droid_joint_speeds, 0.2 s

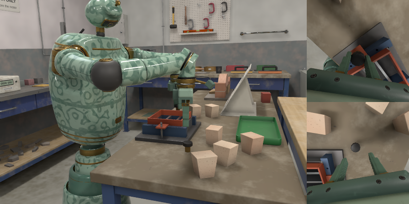R joints 92 37 -80 97 124 -118 -94, 519 -179 118, -1 -1 -100, 22 -98 1, 56. L joints 92 44 -87 125 119 -111 157, 401 160 97, 1 0 -100, 64 -77 0, 34. Torso joints 278. Base. Camera 728 -1069 368, -34 92 -19, 94 34 -3

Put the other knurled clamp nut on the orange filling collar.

[-0.22, -0.09, 0.02, -0.13, -0.24, 0.09, -0.27, 0.49, 0.00, 0.00, 0.00, 0.00, 0.00, 0.00, 0.00, 0.74, 0.000, 0.000, 0.000, 0.00]
